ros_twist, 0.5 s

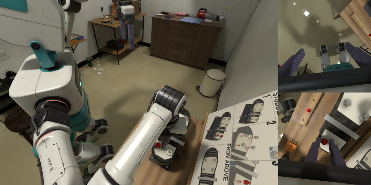R 396 -404 170, 0 1 -100, 88 -47 0, 28. L 433 81 387, 0 0 -100, 0 -100 0, 128. Base. Camera 251 -575 660, 25 67 -70, 93 -36 0

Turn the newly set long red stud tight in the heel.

right_twist: {linear: {x: 0.000, y: 0.000, z: 0.000}, angular: {x: 0.00, y: 0.00, z: 1.62}}
right_gripper: {position: 0.028}
left_twist: {linear: {x: 0.000, y: 0.000, z: 0.000}, angular: {x: 0.00, y: 0.00, z: 0.00}}
left_gripper: {position: 0.128}
cmd_vel: {linear: {x: 0.000, y: 0.000}, angular: {z: 0.000}}
